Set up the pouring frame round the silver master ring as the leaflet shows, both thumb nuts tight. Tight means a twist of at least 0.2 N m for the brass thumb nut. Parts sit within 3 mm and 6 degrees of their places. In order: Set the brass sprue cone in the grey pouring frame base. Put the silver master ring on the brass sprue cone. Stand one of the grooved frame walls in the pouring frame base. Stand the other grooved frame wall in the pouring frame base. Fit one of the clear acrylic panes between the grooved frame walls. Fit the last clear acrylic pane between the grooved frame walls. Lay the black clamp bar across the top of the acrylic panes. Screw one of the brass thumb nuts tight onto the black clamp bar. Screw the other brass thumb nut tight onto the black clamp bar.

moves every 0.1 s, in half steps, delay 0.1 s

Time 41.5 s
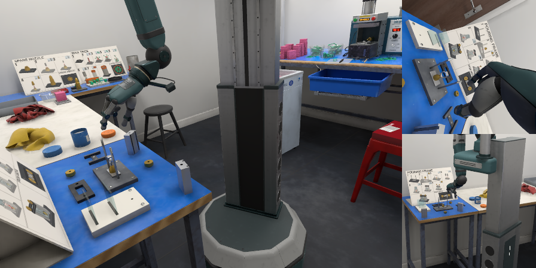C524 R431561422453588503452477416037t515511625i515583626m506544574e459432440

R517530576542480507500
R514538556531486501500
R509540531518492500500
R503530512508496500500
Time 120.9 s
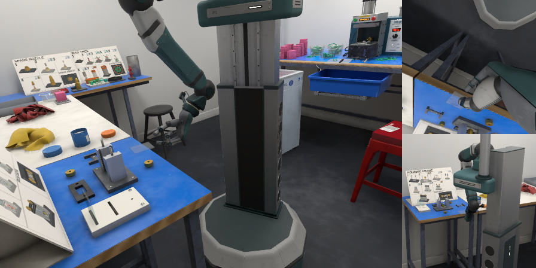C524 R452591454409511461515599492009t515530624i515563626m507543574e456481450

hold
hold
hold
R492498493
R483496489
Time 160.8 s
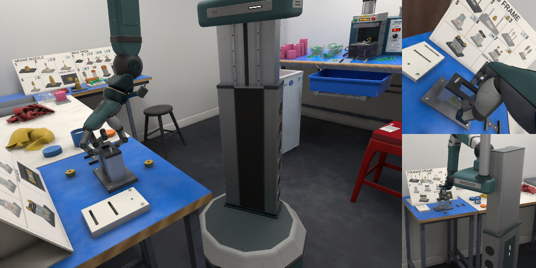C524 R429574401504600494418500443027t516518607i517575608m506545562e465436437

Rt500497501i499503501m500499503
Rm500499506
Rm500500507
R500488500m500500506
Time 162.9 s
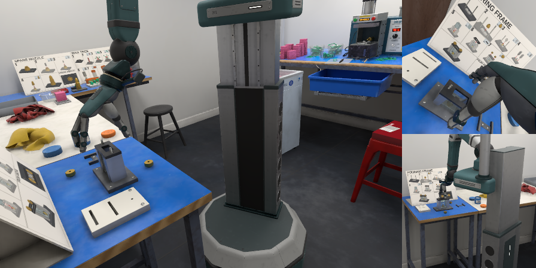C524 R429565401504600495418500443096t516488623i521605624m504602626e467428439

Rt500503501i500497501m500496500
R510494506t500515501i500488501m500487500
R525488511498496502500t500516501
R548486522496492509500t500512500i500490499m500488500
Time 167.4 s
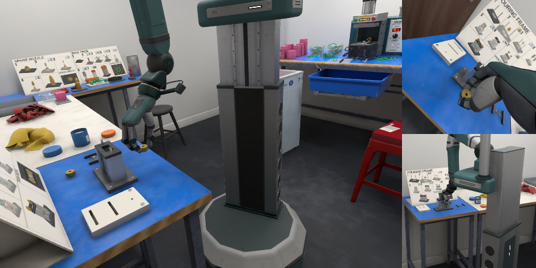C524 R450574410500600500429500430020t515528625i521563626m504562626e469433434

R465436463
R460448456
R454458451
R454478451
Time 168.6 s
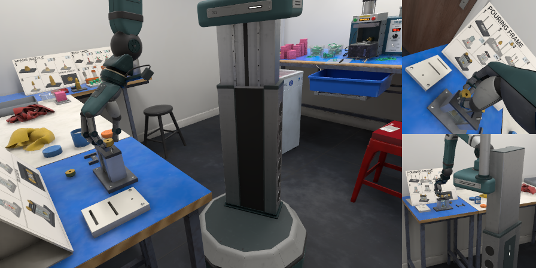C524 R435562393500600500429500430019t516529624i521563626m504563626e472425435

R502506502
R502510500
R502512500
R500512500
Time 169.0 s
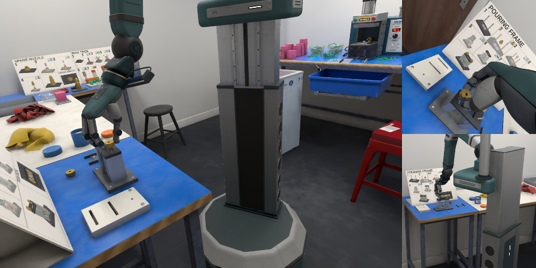C524 R435563393500600500429500430019t516529624i521563626m504563626e472426435

R500512502
R500510500
R500506500
hold
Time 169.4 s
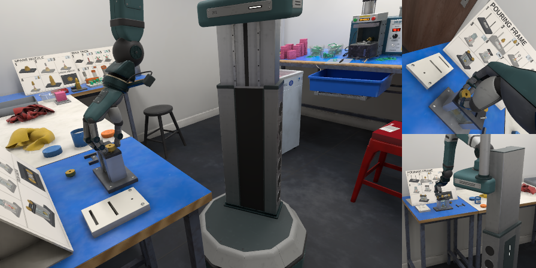C524 R435566393500600500429500430019t516529624i521563626m504562626e471428434

hold
R500502480500496502500t500503499i500498499m500499499
R497502460500492502500t500499500i500499500m500499500
R485500452t501499500i500504500m500503500
R471500459t500500499i500506501m500506501
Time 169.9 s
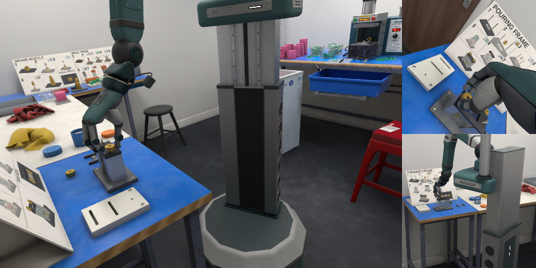C524 R435566390500600500431500428023t515523625i521561625m504562625e472430433

R459500480498504500500t498500499i500508500m500508500
R458498503498506500500
R468498523500508500500t493500500i500503500
R486500538500506500500t492498500
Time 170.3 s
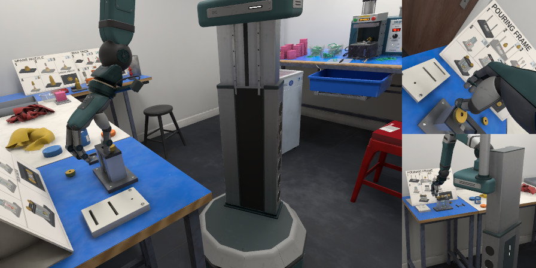C524 R427565386499600500429499429030t520525624i521570625m504570625e470432434

R507502541500504500500t493496500
R526504535t495493501
R539504518500496500500t498492501
R541500499500494500500t501494501
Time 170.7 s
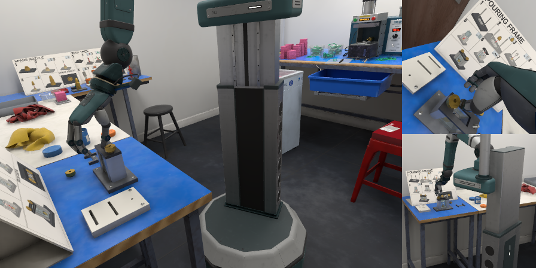C524 R428566392500600500427500431030t511525624i521570626m504570625e469430435

R530500479500492500500t503497501
R517500464500492500500t503499500
R495502460t503501500
R476500464t503504500
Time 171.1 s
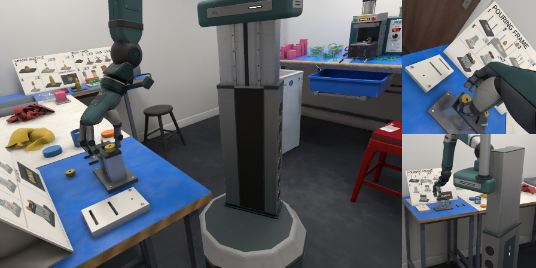C524 R434566389499600500431499428039t512516625i521570626m504570625e472430433

R461498482500504500500t502507500
R457498501500506500500t499510499
R466500522500508500500t494510499
R481500537500506500500t491507499
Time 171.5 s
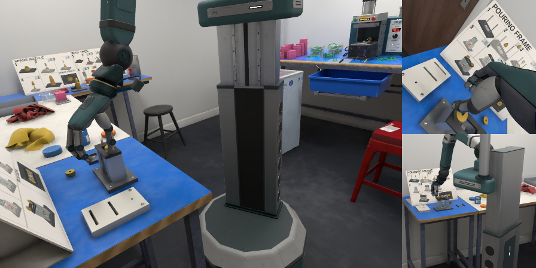C524 R429566385500600500430500429037t526518625i521570626m504570625e470432433

R505500542500504500500t489501499
R527502537t492497500
R539504520500496500500t494493501
R543504501500492500500t499491502
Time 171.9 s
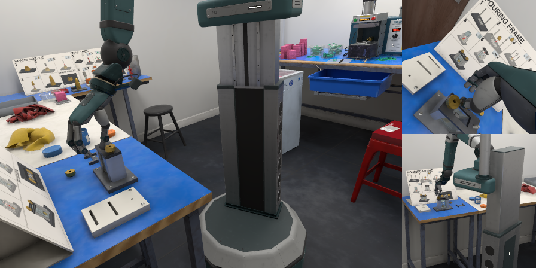C524 R429566393500600500427499431025t510530623i521570626m504570625e469430435

R532502479500492500500t503492501
R519500463500492500500t506495501
R495500460t507499501
R476500464t507504500
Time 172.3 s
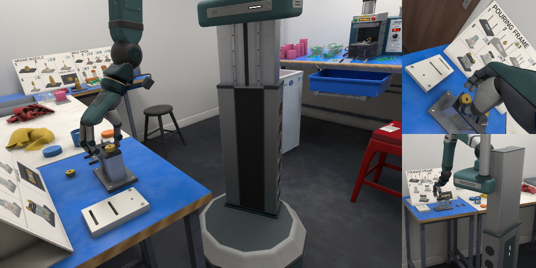C524 R434566390499600500431499428039t509517624i521570626m504570625e471430433

R461498480500504500500t505508500
R455500500500506500500t501511499
R466500522500508500500t495511499
R481500537500506500500t490509499
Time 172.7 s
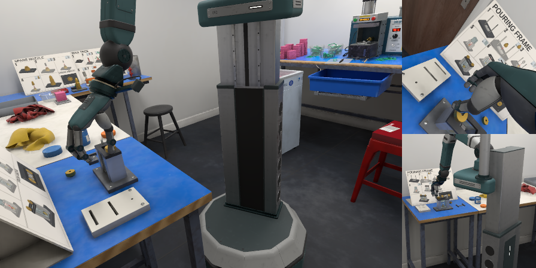C524 R428566385500600500429500429034t526522624i521570626m504570625e470432434

R505500542500504500500t491502500
R527502537t492497500
R539504520500498500500t495493501
R543504501500494500500t499489502
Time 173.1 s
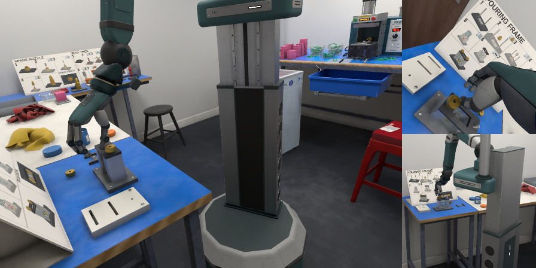C524 R428566392500600500427499431023t513533622i521570626m504570625e469430435

R534502478500492500500t504489502
R519500463500492500500t507493502
R495500460t508498501
R474500465t506503500
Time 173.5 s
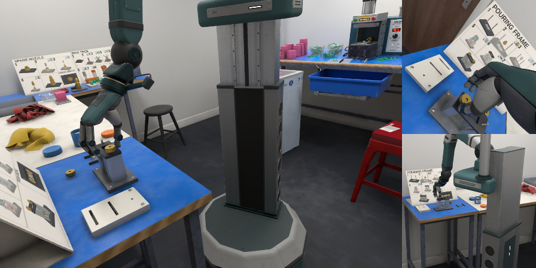C524 R434566389499600500431499428039t511517625i521570626m504570625e471430433

R461498482500502500500t503506499
R459498501500506500500t499509499
R468500521500508500500t495508499
R479500537500506500500t493507499
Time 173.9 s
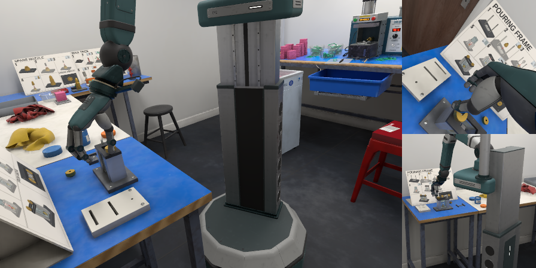C524 R429566385500600500430500429038t526517625i521570626m504570625e470432433

R503502542500504500500t490501500
R527504537t490496501
R541504520500496500500t492492501
R544502505502492500500t497488502
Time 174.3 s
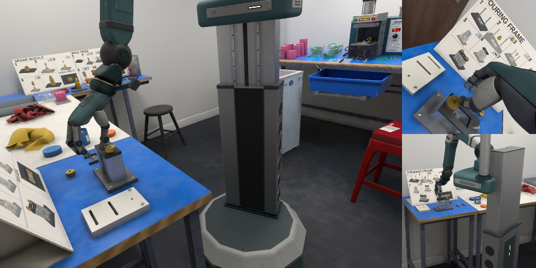C524 R428566393500600499427499432024t512532622i521570626m504570625e469430435

R530502497t502489502
R514500497500498500500t506493502
Rt505497501
Rt504503500
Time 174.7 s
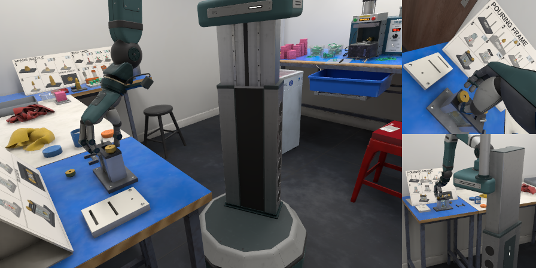C524 R434566392499600500429500429036t511520624i521570626m504570625e470430434

R500500498
R504500483500498500500t501504500
R507502466500494500500t501503500
R493500460
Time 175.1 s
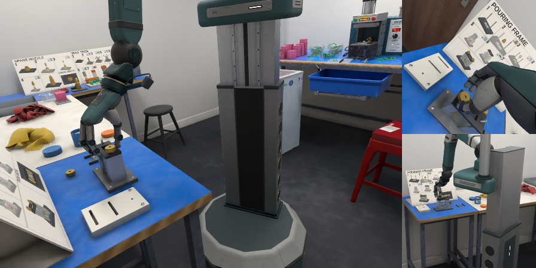C524 R434566391500600500430500429035t514520625i521570626m504570625e471430434

R476500464t501506499
R461498482500504500500t499507499
R457498501500506500500t497508499
R466498522500506500500t494505499
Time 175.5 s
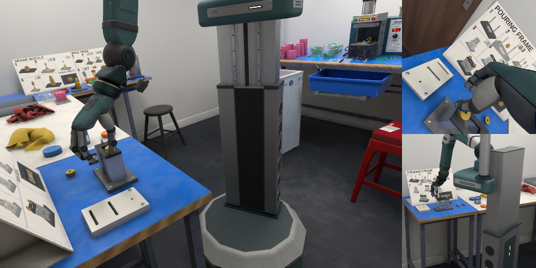C524 R429566385500600500430500429031t520524625i521570626m504570625e470432433

R483500536500506500500t495501499
R507500540t496499500
R524502534t498497500
R536502517500498500500t500495501
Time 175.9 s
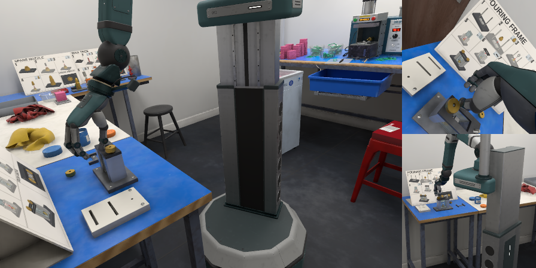C524 R427566392500600500428500431025t512530623i521570626m504570625e469431435

R539502502500494500500t502493501
R528500496t505493502
R513500495t507496501
R502500498t505499501
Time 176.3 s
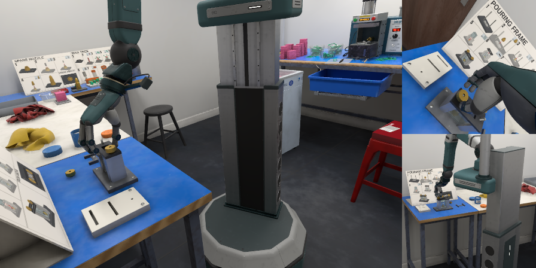C524 R433566393500600500429500429033t511523624i521570626m504570625e470430434

Rt504500500
Rt503501500
Rt502502500
R502500489500498500500t500502500
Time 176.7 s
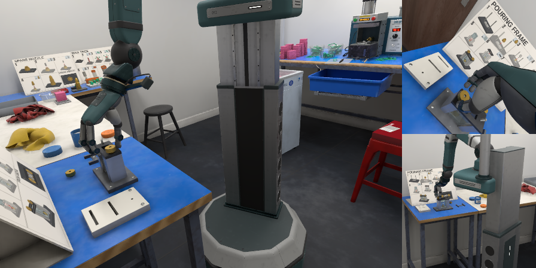C524 R434566393500600500429500429034t517521625i521570626m504570625e470430434

R507500474500496500500
R500500463500494500500t499503499
R483498461t499505499
R469498472498502500500t498506499
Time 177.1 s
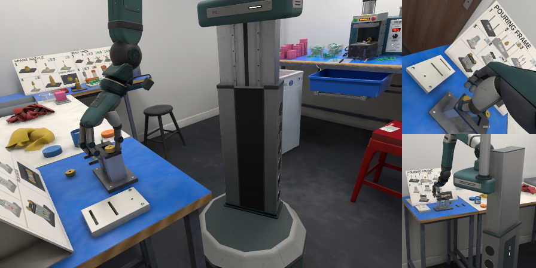C524 R434567388500600500431500427036t517520625i521570626m504570625e472431432

R459498491498506500500t497507499
R462500514500506500500t495505499
R474502532500506500500t494503499
R496502540500506500500t496500500
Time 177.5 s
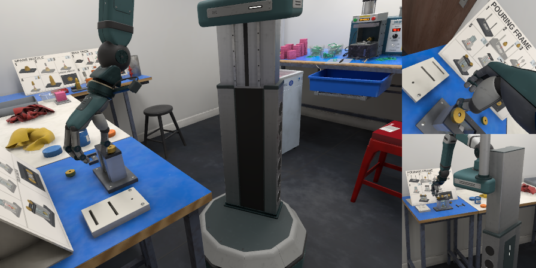C524 R427566386500600500429500429029t517527624i521570626m504570625e470433433

R516500537t497498500
R530500526500498500500t499495501
R541502509500496500500t501494501
R538502488500492500500t504494502
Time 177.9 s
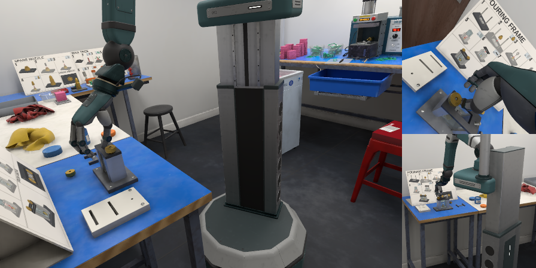C524 R430566393500600500428500431028t509528623i521570626m504570625e469430435

R526500470500492500500t507495501
R506500460500494500500t508499501
R483498459t507503500
R467498470t504506500
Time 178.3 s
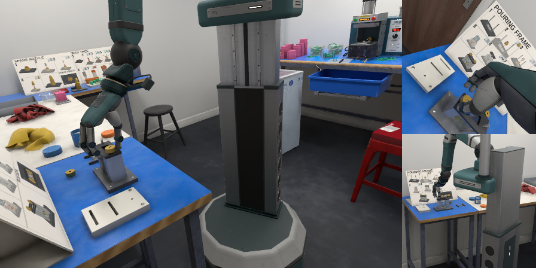C524 R434567389500600500431500428038t514517625i521570626m504570625e471431433

R459498489500504500500t500508499
R463500510498508500500t496508499
R474500530498508500500t493505499
R494500540500506500500t493501500
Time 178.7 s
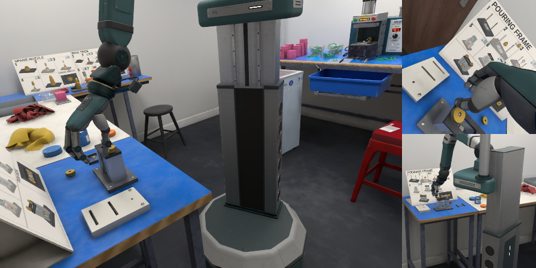C524 R427566386500600500429500429030t521526624i521570626m504570625e470433433

R517500539t494497500
R532502526500498500500t496495501
R543504509500494500500t499492501
R539502500503488503500t502490502
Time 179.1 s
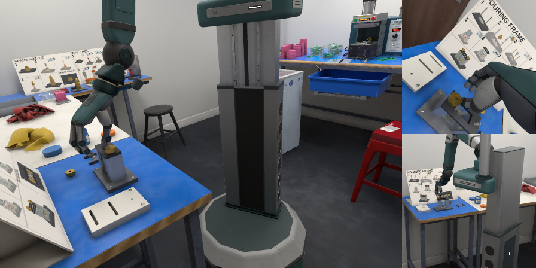C524 R429566393499600500427499431024t511531623i521570626m504570625e469430435

R531500501508480508500t507491502
R517500502514472515500t507496501
R509500502517462521500t503500500
R506500499518456527500t501502500
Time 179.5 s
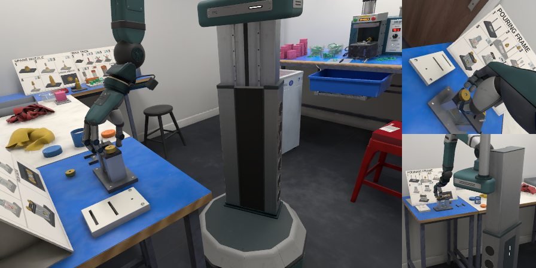C524 R435566394491599506440499420035t515521625i521570626m504570625e471429433

R507502496517456529500t500503500
R508502498514462528500
R506502501509470523500
R502500500505482515500
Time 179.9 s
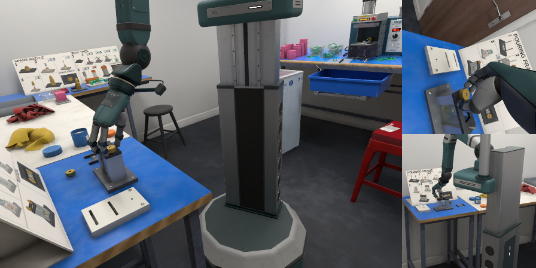C524 R435566393469595511466500406032t516523625i521570626m504570625e473430432

hold
R500500500500498502500
hold
hold
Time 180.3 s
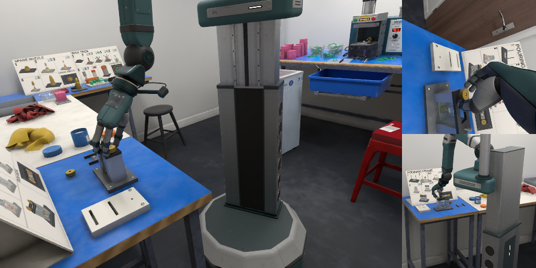C524 R435567393464593510472500404032t516524625i521570626m504570625e473430431

Rt500506500i500494500m500495500
hold
Rt500506500i500494500m500495500
Rt499503500i500494500m500495500
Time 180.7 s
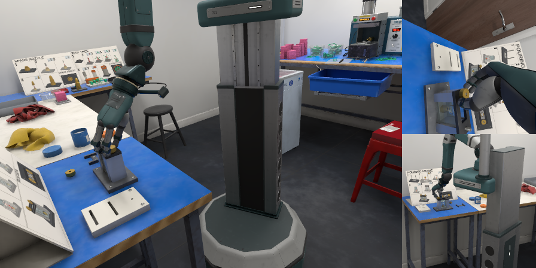C524 R435567393464593510472500404023t516528625i521566626m504566625e473431431

Rt500500499i500499500m500495500
Ri500499499m500495500
Rt500509498i499492498m500498499
Rt501522494i499484495m501495497
Rt502529490i499480493m501493496
